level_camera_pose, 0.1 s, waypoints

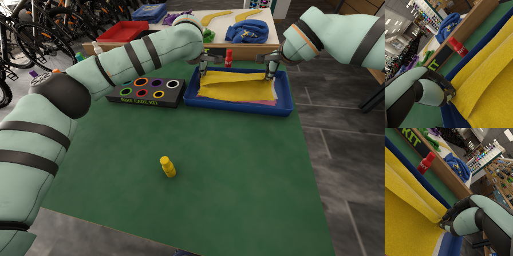R 226 305 427, 1 100 8, 22 -8 97, 0, tips 16 39 103, 18 53 104, 4 41 105. L 11 313 481, 2 100 8, -22 8 -97, 0, tips 16 -46 100, 18 -52 104, 4 -37 103. Base. Camera 358, -7 79 61, 100 9 0
R556576357501600508522492597000t500500500i500500500m500500500 L503578370502600508478508403000t500500500i500500500m500500500 B500500500

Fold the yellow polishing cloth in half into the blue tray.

R556579353502600509522491597000t499513494i500493498m499495497 L502580367502600509479509403000t498495497i499508497m500501499
